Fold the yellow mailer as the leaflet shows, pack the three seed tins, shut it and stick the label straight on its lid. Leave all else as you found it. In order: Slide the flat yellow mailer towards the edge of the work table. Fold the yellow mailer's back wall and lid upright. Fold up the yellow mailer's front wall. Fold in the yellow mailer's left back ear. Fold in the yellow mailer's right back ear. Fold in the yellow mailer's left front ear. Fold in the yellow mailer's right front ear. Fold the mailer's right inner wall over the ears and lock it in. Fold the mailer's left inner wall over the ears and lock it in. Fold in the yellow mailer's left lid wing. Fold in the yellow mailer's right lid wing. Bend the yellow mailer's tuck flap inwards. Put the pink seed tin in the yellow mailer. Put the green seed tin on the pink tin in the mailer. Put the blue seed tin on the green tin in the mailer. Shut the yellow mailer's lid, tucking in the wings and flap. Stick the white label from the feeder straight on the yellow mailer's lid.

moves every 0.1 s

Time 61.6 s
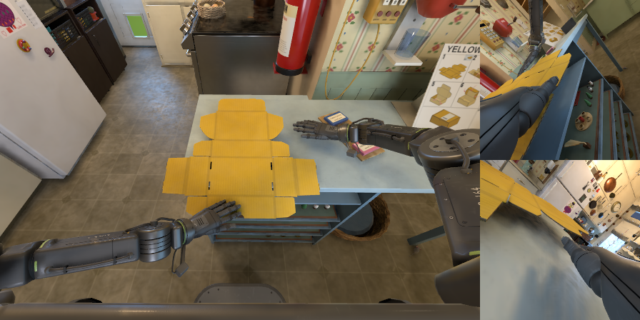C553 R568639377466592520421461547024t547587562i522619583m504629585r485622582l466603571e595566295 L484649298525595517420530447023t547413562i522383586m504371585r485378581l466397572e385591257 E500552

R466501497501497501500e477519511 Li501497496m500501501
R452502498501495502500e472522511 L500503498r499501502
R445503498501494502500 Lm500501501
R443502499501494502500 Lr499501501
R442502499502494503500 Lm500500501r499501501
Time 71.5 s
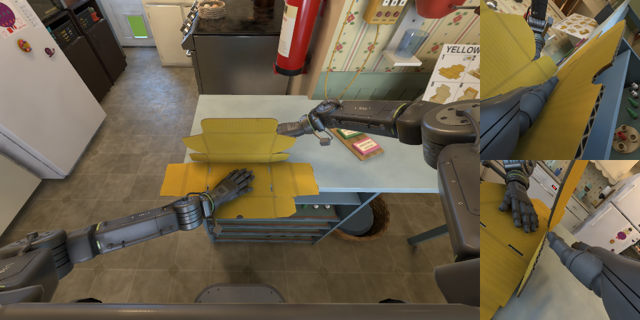C553 R538631365479598501403479509037t565575564i523621581m504629585r485622582l466603571e589556300 L499649326532589531436545437025t547413562i522379581m504371585r484378579l467397571e402605267 E500552

R557498520501507500500t488509499 Li501500497r501500501
R559498512500506500500t488508499 Li501499497r501499501
R560499506500505500500t490506500 Li501499496l500501501
R559500499500504499500t492504500 Li501498496r501502503
R548499483500502496500t494503500 Li500501502
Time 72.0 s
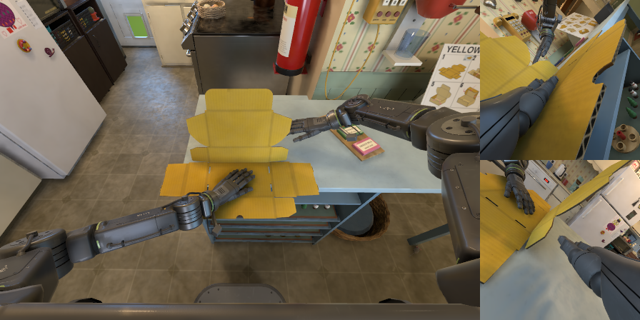C553 R560630370479598503404479516027t550585563i523621581m504629585r485622582l466603571e593560298 L498649326532590531436544437026t547412562i523377576m504370585r485377580l467397571e402605267 E500552

R535496466499500492500t495502499 Lt500501501i499503505
R518492452499497490500t497502499e532480478 Li499503505m497506506
R505489447499494489500e530479477 Li500501502
R488487449499491490500e520484482 Lt500501501m497506507
R474485452499489490500e510485490 Lt500501501r500502502
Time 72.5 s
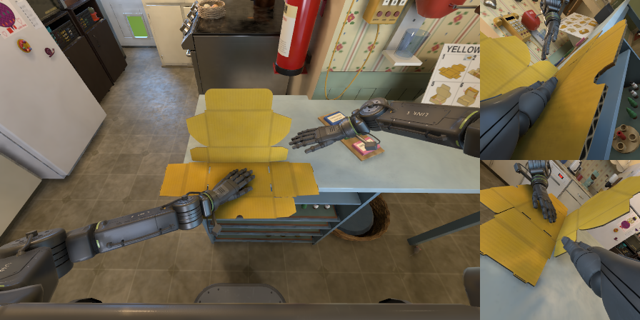C553 R564627353491600502401491511025t547587562i523621581m504629585r485622582l466603571e607551287 L498648326532590531436544437025t545412562i523379580m504371585r485377581l467397571e401604267 E500552

R463484455499487491500e502487497 Lt500500501i500501502
R460484458499487492500e497489502 Lr500502503l499500501
R469488469499490494500e493495507 Li499502502
R481493481 Lt502501501i499501501
Lr501501502
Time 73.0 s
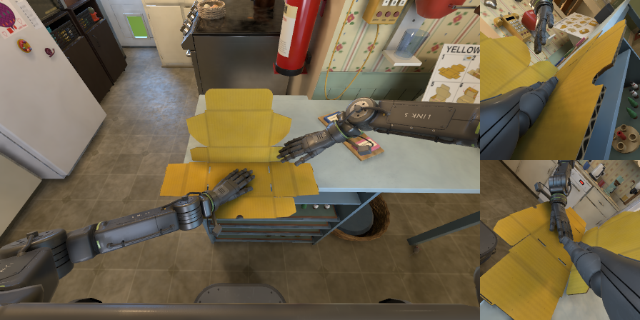C553 R553622341500600501400500498024t546587562i523621581m504629585r485622582l466603571e610545284 L499649326532590531436544437025t546413563i522379580m503371585r485377581l466397572e402605267 E500552

Lt502501501i500502502r501502502l500501502
Lt502501501i500502503
Lt501501501i500502503l501502502
Ll500499499
Lt502501500i500504504
